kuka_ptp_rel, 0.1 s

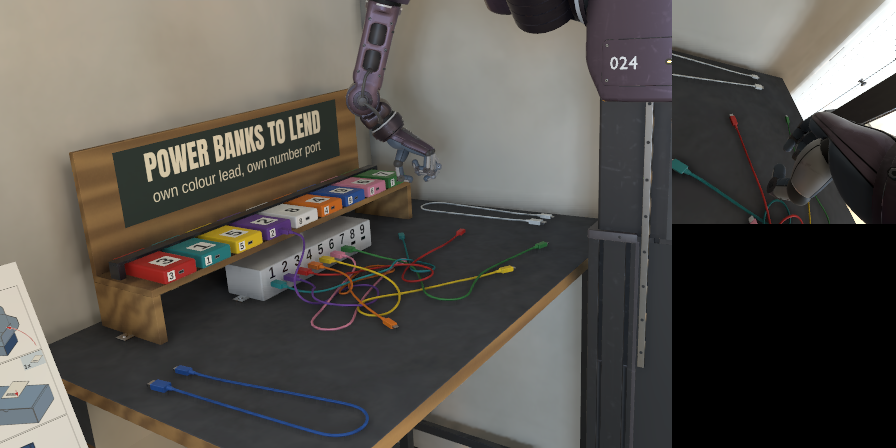R joints 46 120 -127 98 -52 54 -2, -77 -469 980, 0 -1 -100, -57 82 -1, 10, tips 14 23 90, 14 56 91, 5 36 62, -8 34 55, -18 33 50. Torso joints 812. Base. Camera 1115 237 1322, -76 -59 -29, -59 80 -9

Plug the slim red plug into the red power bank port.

PTP_REL {A1 2.28, A2 1.17, A3 -3.84, A4 -1.84, A5 3.01, A6 0.24, A7 -1.70}
GRIP(10.5)
